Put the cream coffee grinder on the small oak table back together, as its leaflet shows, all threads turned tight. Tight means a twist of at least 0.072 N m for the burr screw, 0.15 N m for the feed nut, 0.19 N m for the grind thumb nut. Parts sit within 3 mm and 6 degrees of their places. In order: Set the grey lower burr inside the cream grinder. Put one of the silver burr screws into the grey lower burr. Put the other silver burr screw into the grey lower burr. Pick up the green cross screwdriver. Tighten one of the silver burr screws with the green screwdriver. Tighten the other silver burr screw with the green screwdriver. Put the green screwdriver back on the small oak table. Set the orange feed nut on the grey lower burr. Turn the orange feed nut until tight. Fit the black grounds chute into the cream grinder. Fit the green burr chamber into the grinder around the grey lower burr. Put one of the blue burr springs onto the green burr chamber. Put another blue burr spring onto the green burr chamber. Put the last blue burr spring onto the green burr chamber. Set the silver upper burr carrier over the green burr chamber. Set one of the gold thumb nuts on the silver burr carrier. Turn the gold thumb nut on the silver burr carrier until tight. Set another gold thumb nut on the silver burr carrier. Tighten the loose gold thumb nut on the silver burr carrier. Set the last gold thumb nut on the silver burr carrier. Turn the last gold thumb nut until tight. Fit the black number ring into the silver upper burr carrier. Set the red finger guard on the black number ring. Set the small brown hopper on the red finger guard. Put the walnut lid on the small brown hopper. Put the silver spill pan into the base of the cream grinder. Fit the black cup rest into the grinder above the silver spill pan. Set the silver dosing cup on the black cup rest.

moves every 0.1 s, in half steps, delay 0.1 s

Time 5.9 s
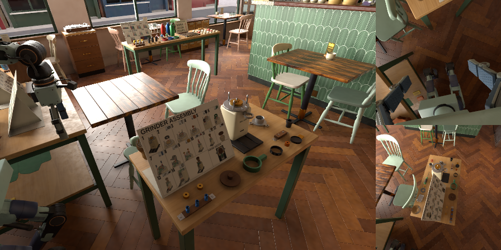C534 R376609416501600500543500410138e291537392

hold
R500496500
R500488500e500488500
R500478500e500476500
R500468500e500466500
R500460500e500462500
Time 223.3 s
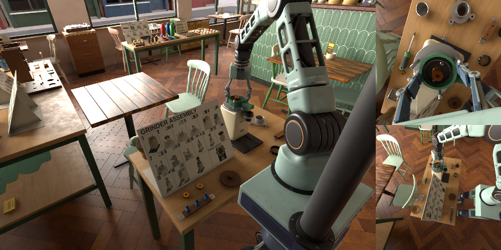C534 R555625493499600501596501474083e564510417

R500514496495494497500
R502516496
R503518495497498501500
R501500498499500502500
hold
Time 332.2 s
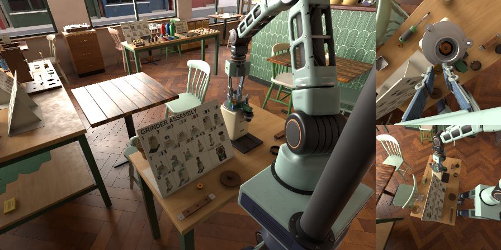C534 R549616480500600500600500508023e568502407

R502500501500616500500
R500500500500480500500
hold
hold
hold
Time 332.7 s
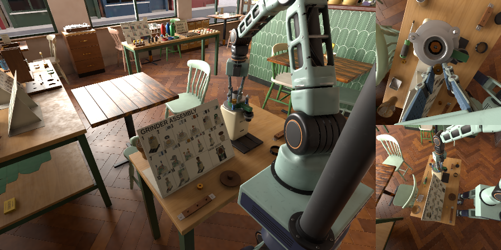C534 R549616480499600500597501474023e567502406

hold
R500500500500502500510
R500500500500506500500
R500500500500508500500
R500500500500506500483
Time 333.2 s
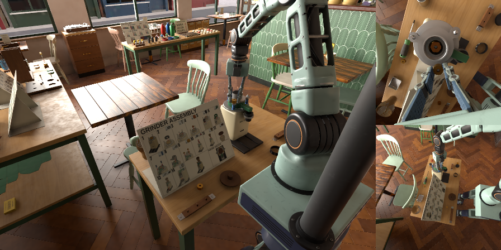C534 R549616480499600500596501472030e566502406

hold
hold
hold
hold
hold
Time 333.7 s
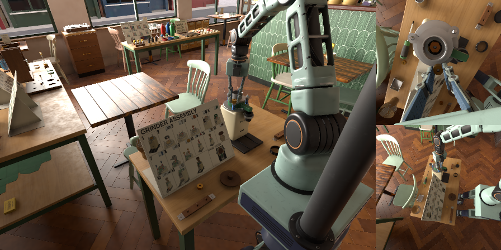C534 R549616480499600500595501470023e566502406

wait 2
R500500500500502500500
R500500500500512500500
R500500500500522500500
R500500500500518500500
hold
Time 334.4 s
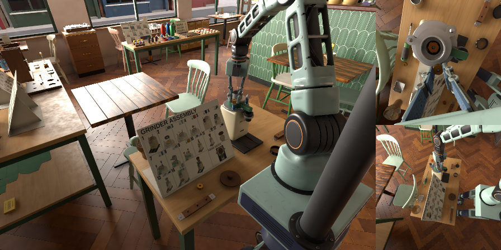C534 R549616480499600500593501462024e566502406

hold
R500500500500504500510
hold
hold
hold
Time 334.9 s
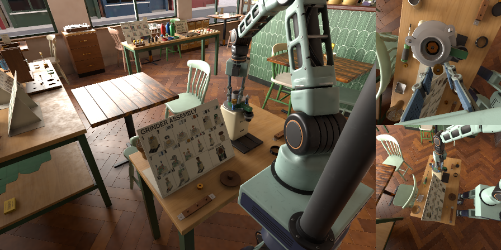C534 R549616480499600500592501460034e566502406

hold
hold
R500480500498500499500
R499462497499500497515
R488460480
R477468458
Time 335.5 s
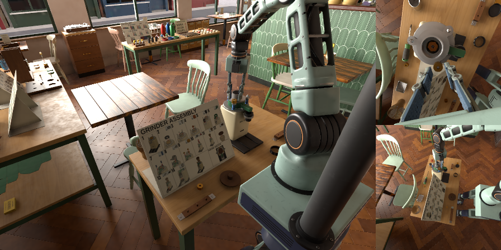C534 R548611479500600500592500460038e565501404

R464484435
R456504422
R453526418
R454542421
R457552424
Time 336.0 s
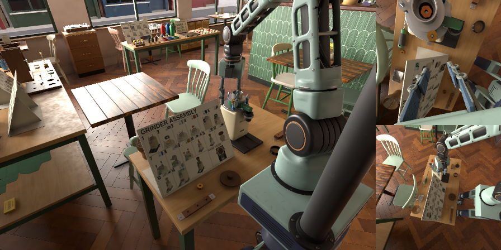C534 R537611460500600500592500460049e563494392

R458556427
R458560430
R461560429500502500500
R459560428
R459558428
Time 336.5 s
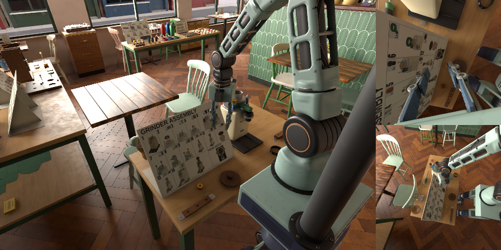C534 R526628440501600500591499459049e558494389

R461558429
R460558431
R458560430
R458558430
R461558429
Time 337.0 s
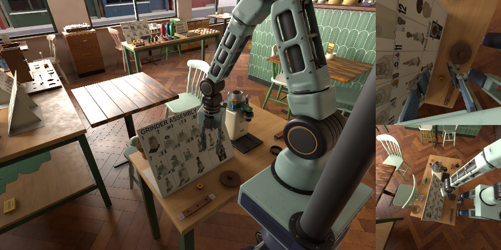C534 R515644420501600500591499459049e547497391

R461558429
R462558432
R465556438
R475548457
R488540480502502501500
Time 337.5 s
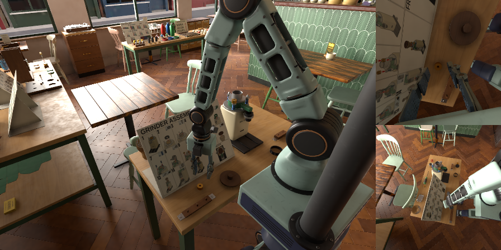C534 R505661401501600500591499459049e528506390

R497522494
hold
hold
hold
hold
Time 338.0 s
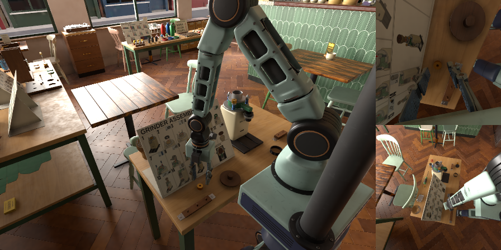C534 R504664400500600500591500458049e522509389

R497516501
R496532500499498502500
R496538498
R496534498
R498528499
